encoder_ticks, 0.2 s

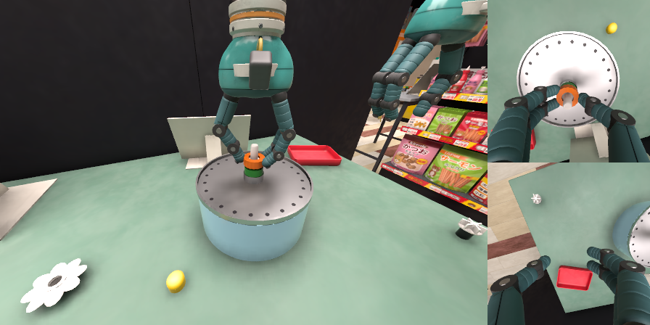R joints 72 86 -49 114 96 -92 -44, 420 -331 195, 0 0 -100, -1 100 0, 55, tips 0 -36 146, 12 35 147, -12 35 147. L joints 107 25 -84 90 -85 79 163, 418 -74 134, 0 -1 -100, 25 97 -1, 25, tips 0 22 145, 12 -21 147, -12 -21 147. Torso joints 460. Base. Head -11 30. Camera 196 -17 251, 85 -16 -50, -19 -98 0
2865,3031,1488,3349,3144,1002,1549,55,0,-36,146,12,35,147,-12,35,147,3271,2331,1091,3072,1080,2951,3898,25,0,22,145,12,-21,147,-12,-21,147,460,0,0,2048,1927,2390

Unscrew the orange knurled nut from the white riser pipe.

2865,3031,1487,3350,3144,1002,1549,55,0,-37,146,12,36,147,-12,35,147,3270,2329,1091,3068,1080,2952,3895,10,0,5,139,12,-7,142,-12,-8,142,460,0,0,2048,1928,2389
